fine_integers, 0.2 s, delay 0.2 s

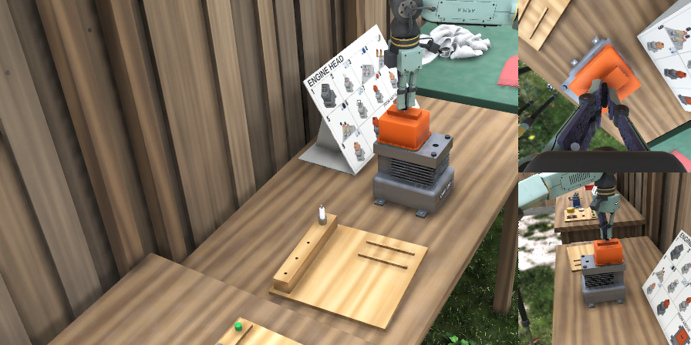R 655 55 276, 0 0 -100, 95 -32 0, 7. Base. Camera -441 1065 1088, 73 -39 -56, -53 -84 -11
65504,5514,27605,-25546,-18246,3,712,0,0,0

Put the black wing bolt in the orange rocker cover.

65585,5492,27508,-25560,-18223,4,4430,-2,-1,0
